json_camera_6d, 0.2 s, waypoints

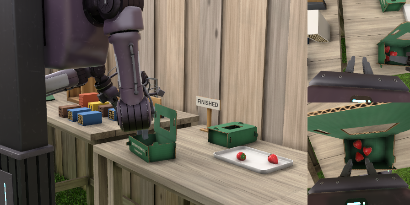R -42 115 1594, 9 93 35, 45 28 -85, 39. L -132 40 1720, 45 81 36, 43 16 -89, 22. Base. Camera 480, 0 -98 -18
{"right": {"position": [-0.042, 0.115, 1.594], "rotation": [0.889, -0.234, 0.393, 0.448, 0.277, -0.850], "gripper": 0.039}, "left": {"position": [-0.132, 0.040, 1.720], "rotation": [0.780, -0.560, 0.280, 0.431, 0.157, -0.888], "gripper": 0.022}, "base": [0.000, 0.000, 0.000]}

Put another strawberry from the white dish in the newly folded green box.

{"right": {"position": [-0.034, 0.109, 1.580], "rotation": [0.869, -0.285, 0.405, 0.477, 0.264, -0.838], "gripper": 0.045}, "left": {"position": [-0.132, 0.040, 1.721], "rotation": [0.780, -0.560, 0.279, 0.431, 0.159, -0.888], "gripper": 0.022}, "base": [0.000, 0.000, 0.000]}
